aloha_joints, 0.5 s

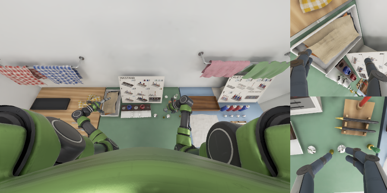R joints 14 -11 104 40 -102 81, 384 -222 101, 1 1 -100, 1 -100 -1, 33, tips 0 -25 146, 12 24 147, -12 24 147. L joints 51 -7 93 74 -87 83, 435 369 127, 47 -32 -83, 64 -53 56, 126, tips 0 75 145, 12 -74 147, -12 -74 147. Torso joints 773. Base. Head 0 63. Camera 96 1 959, 46 0 -89, 0 -100 0
[0.895, -0.128, 1.615, 1.298, -1.522, 1.450, 1.00, 0.000, 0.075, 0.145, 0.012, -0.074, 0.147, -0.012, -0.074, 0.147, 0.242, -0.189, 1.822, 0.701, -1.773, 1.416, 0.26, 0.000, -0.025, 0.146, 0.012, 0.024, 0.147, -0.012, 0.024, 0.147, 0.773, 0.000, 0.000, 0.000, 0.002, 1.093]

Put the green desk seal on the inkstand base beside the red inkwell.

[0.895, -0.128, 1.616, 1.297, -1.522, 1.451, 1.00, 0.000, 0.075, 0.145, 0.012, -0.073, 0.146, -0.012, -0.074, 0.147, 0.545, -0.120, 1.739, 0.632, -1.950, 1.157, 0.26, 0.000, -0.025, 0.146, 0.012, 0.024, 0.147, -0.012, 0.024, 0.147, 0.773, 0.000, 0.000, 0.000, 0.002, 1.093]
